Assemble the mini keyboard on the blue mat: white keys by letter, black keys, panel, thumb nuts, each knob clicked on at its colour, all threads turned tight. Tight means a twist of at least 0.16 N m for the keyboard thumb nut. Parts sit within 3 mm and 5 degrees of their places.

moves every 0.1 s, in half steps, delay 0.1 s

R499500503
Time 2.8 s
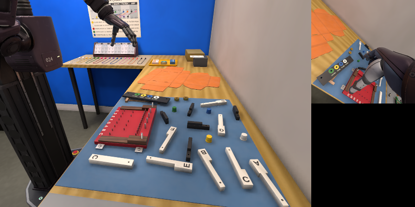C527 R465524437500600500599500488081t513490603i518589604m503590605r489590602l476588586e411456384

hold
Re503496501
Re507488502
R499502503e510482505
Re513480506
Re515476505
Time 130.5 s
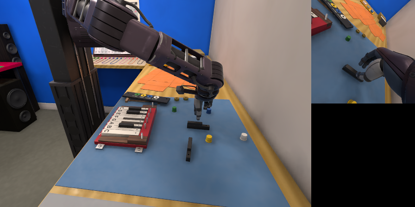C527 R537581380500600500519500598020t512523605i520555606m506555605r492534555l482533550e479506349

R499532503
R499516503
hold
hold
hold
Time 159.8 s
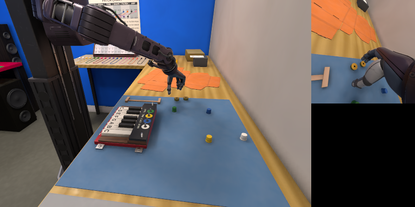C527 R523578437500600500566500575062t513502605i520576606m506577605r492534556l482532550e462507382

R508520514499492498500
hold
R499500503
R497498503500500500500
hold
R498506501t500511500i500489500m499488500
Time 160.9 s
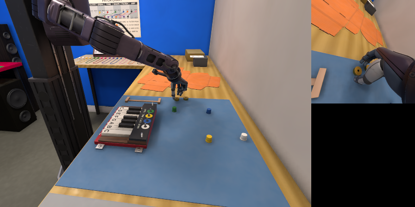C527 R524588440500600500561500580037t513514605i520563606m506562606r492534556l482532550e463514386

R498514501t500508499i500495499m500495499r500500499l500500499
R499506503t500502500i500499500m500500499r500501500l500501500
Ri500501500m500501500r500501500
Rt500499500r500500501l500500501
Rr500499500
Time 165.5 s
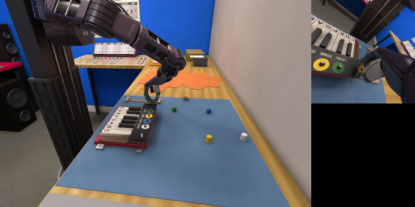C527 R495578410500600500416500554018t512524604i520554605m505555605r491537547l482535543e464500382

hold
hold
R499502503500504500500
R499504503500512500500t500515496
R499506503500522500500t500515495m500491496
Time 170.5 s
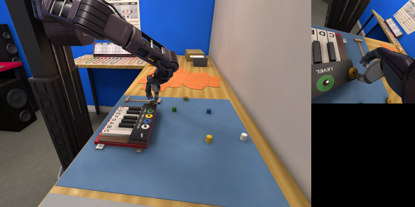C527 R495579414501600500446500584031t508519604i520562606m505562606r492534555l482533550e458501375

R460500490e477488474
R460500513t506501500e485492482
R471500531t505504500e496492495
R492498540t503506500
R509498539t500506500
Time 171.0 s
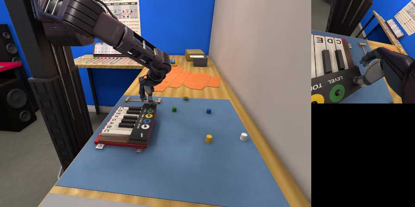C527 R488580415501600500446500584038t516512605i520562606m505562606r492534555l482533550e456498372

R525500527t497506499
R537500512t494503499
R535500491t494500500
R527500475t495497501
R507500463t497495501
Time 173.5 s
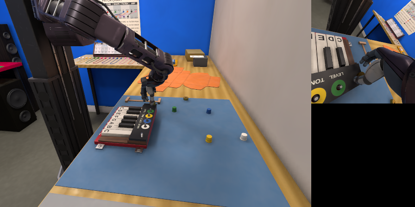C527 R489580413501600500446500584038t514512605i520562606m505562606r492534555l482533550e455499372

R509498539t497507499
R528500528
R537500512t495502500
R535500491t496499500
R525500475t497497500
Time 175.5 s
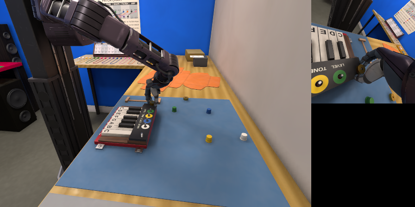C527 R495581410500600500446500584033t513517605i520562606m505562606r492534555l482533550e458501375

R491492514
R475492512
R463496510500502500500
R462500519t500502499e488488485
R471500531t500505499
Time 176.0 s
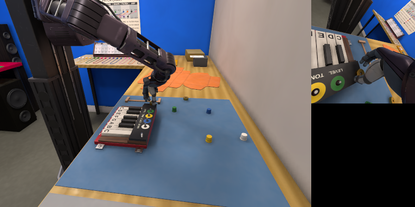C527 R491580412501600500446500584038t513512605i520562606m505562606r492534555l482533550e455499371

R492498540
R509498539t498506499
R529500530t495505499
R539500513t492502499
R535500491
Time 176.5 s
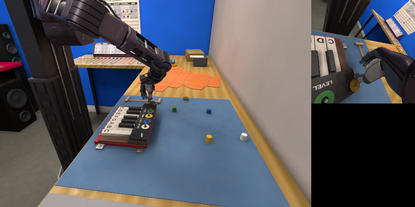C527 R491580419500600500447500584029t514521604i520562606m505562606r492534555l482533550e459500376

R526500477t499497501
R523500482t501497501
R522500489t502497501
R505500479
R484502463e483494479
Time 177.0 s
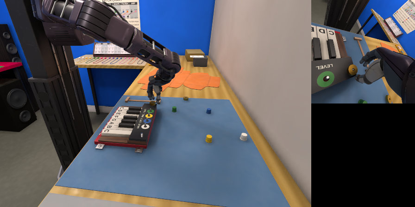C527 R498580415500600500446500584033t512517604i520562606m505562606r492534555l482533550e460502378

R479502467
R488500485
hold
hold
hold
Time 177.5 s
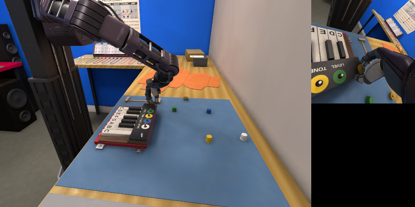C527 R495581410500600500446500584033t512517604i520562606m505562606r492534555l482533550e458501375

Re494512496
Re489520494
Re486528492
Rt500503500i500497500m500497500e487528494
Rt500505500i500494500m500495500
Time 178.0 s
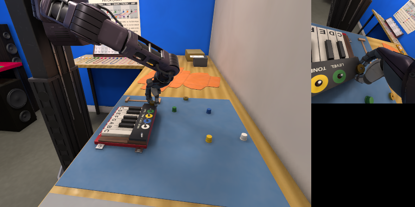C527 R495580410500600500446500584032t512517604i520562606m505562605r492534555l482533550e456506374

R497498503t500505500m500495500
R497498503t500504500i500494500m500494500
Rt500504500i500495500m500494500
Rt500504500i500499500
R498500501t501510497i499493498m500495498
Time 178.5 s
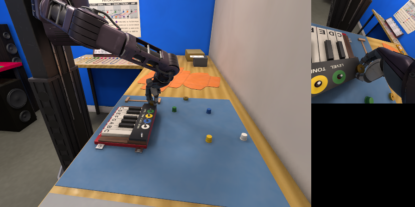C527 R495580410500600500446500584020t512523605i520556606m505554606r492534555l482533550e455506373

R498500501500514500500t503524491i498486495m500489494r500500498l500500498
R498500501500536500500l501500498
R498500501500556500500m500489495r500500497e461510466
R499500503500568500500t505525489i498486495m499488494l501500498
R499500503500578500500t508527488i497485494m499486493r500500498
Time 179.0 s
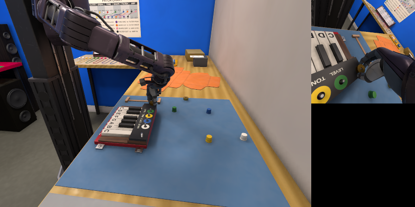C527 R495581410500600500477500597016t508525604i521553605m506555605r492534553l483533547e448507368

R501498502500586500500i497486495m499485493r500500498l500500498
R501498502500590500500t511526489m499486494r500500498l500500498e453476462
R501500502499592498500t512525490i497487496r500500498
R503500501499586498500t514523491i497488496m499486494r500500498l500501498
R499500503500572500500t514521493i497488496m500490496r500500498
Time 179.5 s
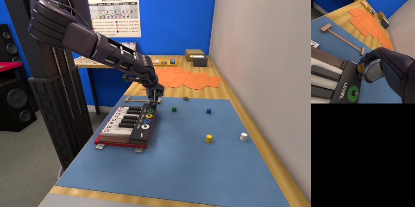C527 R496581410501600499549500587014t506527603i521554606m505551604r492534550l482533545e439502359

R495500504501558502500t515517494i497489496m500495498r500501498
R491498505501552502500t515513496i498491497m500498499l500501499
R490498508501556502500t507509498i498493498
R492500507500570500500t505509497i499494498m500498499r500501499
R496500506498586501500t504512496i499493498m500495498
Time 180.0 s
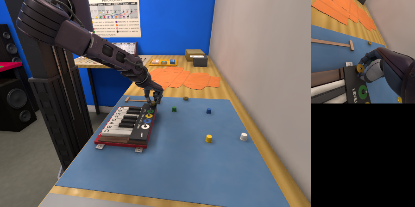C527 R495581410499600500585501553016t506526603i520554605m505553604r492535548l482535543e434503357

R498500505497600499500t508515496i498492498m500492497
R500498504497612499500t511520493i497489496m500489495r499501500e511558524
R498498505499604498500t512522492i497487495m500489495
R497498508499578498500t512520493i498486495m499490496
R497496510499556498500t512517494i498487496
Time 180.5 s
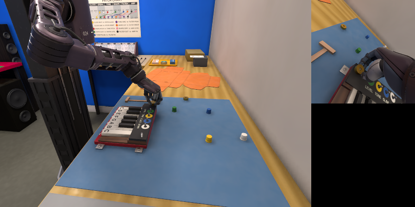C527 R495581409500600500597500474002t503536600i520552605m505548603r491536547l482535543e435516362

R497498514498544501500t511509497i499488497m499494498e530514523
R496498519501542502500t510501501i499492498m500498500r500500499e561470526
R496500519501544502500t510497503i499494499m501500501e597416535
R496500517501552502500t510493504i498496499m501501501e620386561
R497500514497562503500t511490505i499496499m501500500r500500501e615394580
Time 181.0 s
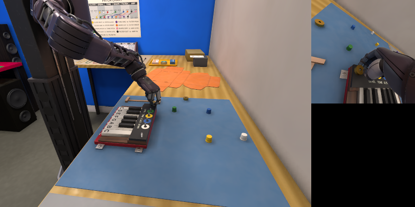C527 R495581409501600502579500439000t501542598i520552606m505549604r491536547l482535543e452505369

R498498511497572503500t511488506i499497499m501500500l500500501e597416591
R498498511499580503500t511486506r500499503l500499502e576442591
R499498513498586501500t511484507i499498499m499500500r500499503l501499503e562458588
R499496515498584501500m499500500r500499503l501499503e545476571
R502496516498578501500t510484508i500497500m499498500r500499503e532486556
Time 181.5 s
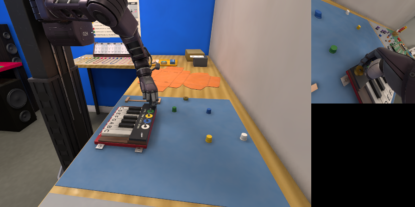C527 R495581408500600500524500403000t504546596i519550605m505551605r491535551l482534546e469491389

R503496518500568500500t509482508i500498500l500500502e522492541
R505496518500558500500i500502500m500500499r500500502e517496532
R505496519500534500500t507482508i500499500m500496499
R505496519501514502500t507480508i500503500m500499499l500499501
Rt505476509m500500499r500500502l500499502
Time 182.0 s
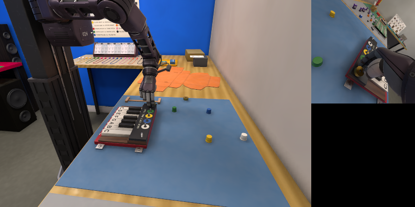C527 R494581408500600500485500401000t507548596i520550605m505553606r491534553l482533548e472490395

Rt507472510
Rt508467510
R509494518t510451508i500511500m500509500
Rt513445506e506492510
R515496516t517445503m500508500
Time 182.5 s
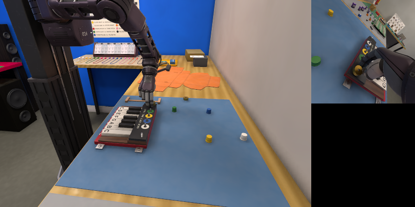C527 R493580408500600500484500401009t504538599i520560605m505560605r491534555l482533550e472489395

Rt521449501
R513508512498500501500t519467498
Rt499510501
R494494496t492522503
R494490500t492521502
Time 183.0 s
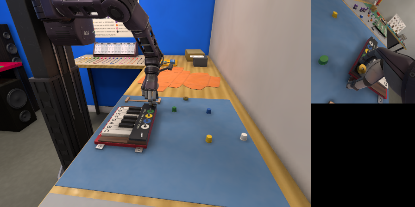C527 R495580410500600500485500401047t518503605i520563605m505563605r491534555l482533550e473489396

R497484503t495512500e505478513
R501478504t497505499e504464516
R507476508500492500500e502466512
R517478515500480500500t499501500
R532482526500464500500
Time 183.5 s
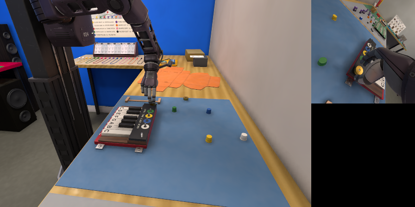C527 R497576411500600500491500400036t513515604i520563605m505563605r491534555l482533550e473483398

R545490538500448500500
R556494545500436500500
R559498546500432500500
R559498546499432498500e504508511
R559498548499432498500e502518499
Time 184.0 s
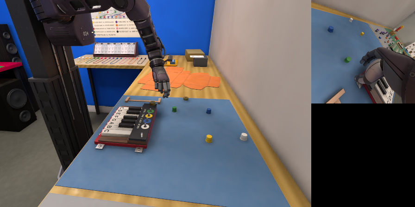C527 R510575421499600500541500409035t513515605i520563605m505563605r491534555l482533550e475482404

R560500550500432500500e499522492
R559500548500432500500e495530481
R559502548502432499500e494542474
R560502545501432497500
R560508543501432497500
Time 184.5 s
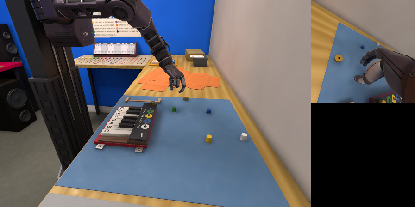C527 R525575433499600500585501447035t513515605i520563605m505563605r491534555l482533550e474490401

R557516547501434497500e495552491
R547524540502444499500e492560490
R533534524502462499500
R518528514501478497500
R505516509
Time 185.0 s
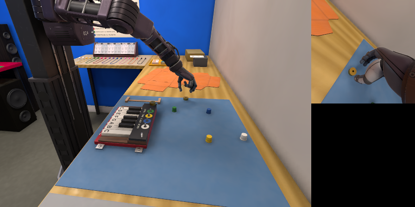C527 R536581441500600500599500487035t513515605i520563605m505563605r491534555l482533550e474500402

hold
R498500501500500500500
hold
hold
R496520501t500501500
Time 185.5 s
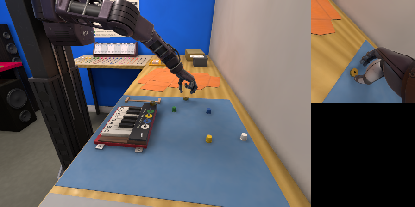C527 R536581441500600500599500487035t513515605i520563605m505563605r491534555l482533550e474500402

R496538501500502500500t500507499i500498500m500497500l501500500
R496542501t500501500i500501500m499500500
R497532503i501500500m500499500
R497518503
Ri500499500
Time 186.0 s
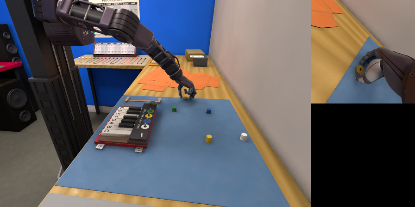C527 R536590441500600500599500486033t513517604i520563605m505562605r491534555l482533550e473507404

R498500501
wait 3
R499500503t500505500i500496500m500495500
hold
Rt500505500i500496500m500495500
Rt500504500i500496500m500495500
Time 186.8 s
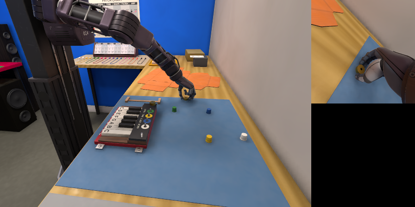C527 R536590441500600500599500486024t513521605i520558605m505557605r491534555l482533550e473507405

Rt500504500i500496500m500495500
Rt500499500i500496500m500501500
Rt500502499i499500500m500499499
R499496503t500509497i499498499m500496498r500500499
R498480501t501516495i499495498m500492497r500500498l500500498
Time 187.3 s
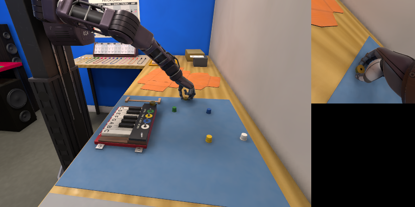C527 R536590441500600500599500486021t513523604i519556605m505555605r491534555l482533550e473507405

R496456500500496500500t501513497m500493498
R489430494500482500500r500500498l501500498e498438462
R480414486500466500500i500494499r500500498l501501498
R470426477500450500500t501513496r500500498e476434428
R464450473500440500500t501515495i499493498m499492497r500500498l500500498e467458425
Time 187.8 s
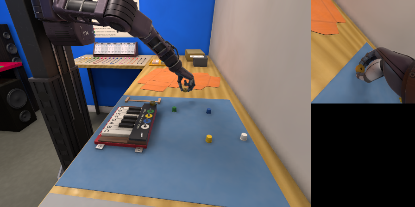C527 R533575438500600500600500507019t513524604i520555605m506554605r492534552l483534546e471494394

R463472471500436500500t501517495i499492498r500500498l500500498e466474434
R463484471500436500500m499491496r500500498e468480444
R464492473499438503500r500500498l500500498e475484458
R466496474499440503500i498491497r500501498l500501498
R470498477500446500500e478502470
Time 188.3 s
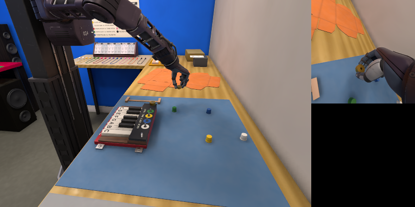C527 R524571431499600500583501557018t513524604i520555605m505554605r492534549l482534544e465488382

R474498478499450498500e466536457
R468500478500450500500e460558453
R467498476500444500500r500501499l500501500e465554464
R465498477500442500500e468546472
R471498481502450499500e478532483
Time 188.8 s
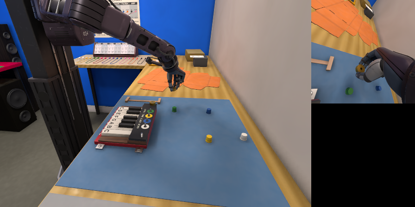C527 R517571424500600500550500587018t513524604i519555605m505554605r492536547l482535543e456498372

R480498486502464499500e486520491
R489498494500480500500
hold
hold
hold
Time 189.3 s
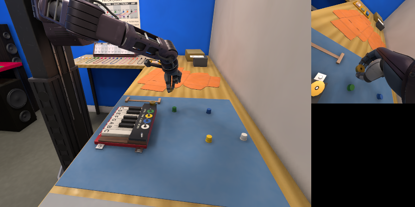C527 R514571422500600500534500594018t513524604i519555605m505554605r492536547l482535543e455501371

hold
B503498495
B510491482
B520482463
B528474447
B532469438
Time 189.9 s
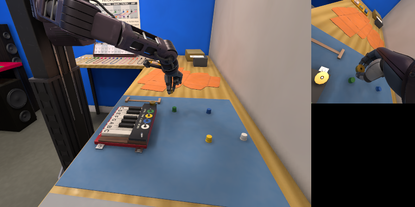C527 R515570409500600500541500591018t513524604i519555605m505554605r492536547l482535543e451501358

B532469439
R497498504 B529472444
B521480459
B512489477
hold
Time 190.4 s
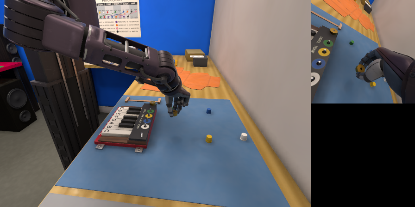C527 R513571368500600501558500582018t513524604i519555605m505554605r492536547l482535543e442501335

hold
hold
Rm500493498
hold
hold
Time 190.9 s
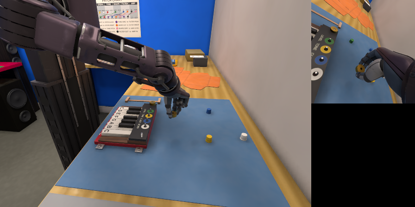C527 R513571369500600500558500582018t513524604i519555605m505554605r492536547l482535543e442501335

hold
hold
R490498500500488500500
R481498494500472500500
R471500487500454500500
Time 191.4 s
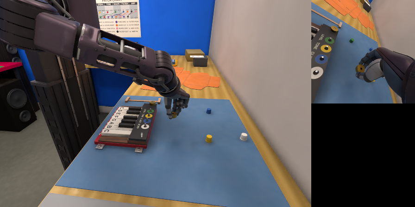C527 R512571368500600500554500584018t513524604i519555605m505554605r492536547l482535543e442502335

R461500484500442500500
R455500483500436500500
R455498483500434500500e506504505
R455498483500432500500e512496506
R457498482500432500500e516488508
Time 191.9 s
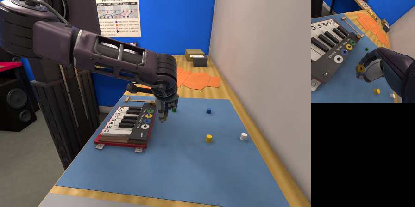C527 R502571364500600500506500600018t513524604i519555605m505554605r492536547l482535543e443504336

R454500482498432501500t500516495m500492497e520478507
R454502482498430501500e524470509
R454508482500432500500e524470509
R460512482500438500500e524468512
R468520487500450500500e522480513
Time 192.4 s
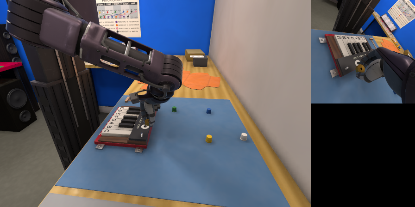C527 R491572359500600501450499586018t512524604i519555605m505554605r492536547l482535543e448498338

R477524492498466501500e516496511
R486518498498482501500
hold
R500500503
hold
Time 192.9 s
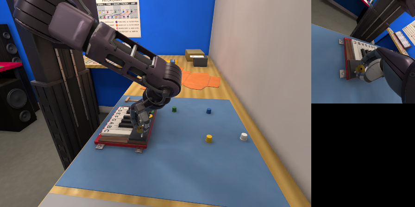C527 R487576357500600500432500574018t512524604i519555605m505554605r492536547l482535543e450497339

hold
R501502502
R504504502502500499500
R502506503
R500506503
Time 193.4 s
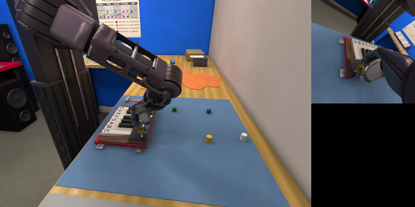C527 R488577357500600501432499574018t512524604i519555605m505554605r492536547l482535543e451499340

R498506501
R498506501
R500504503
Rt502516495m500491496
hold
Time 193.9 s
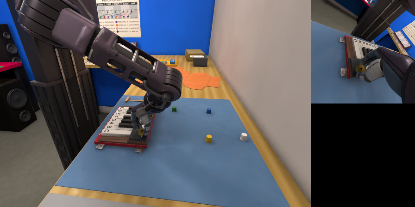C527 R488578357500600501432499574018t512524604i519555605m505554605r492536547l482535543e451500340

hold
hold
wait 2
R497498502
hold
hold
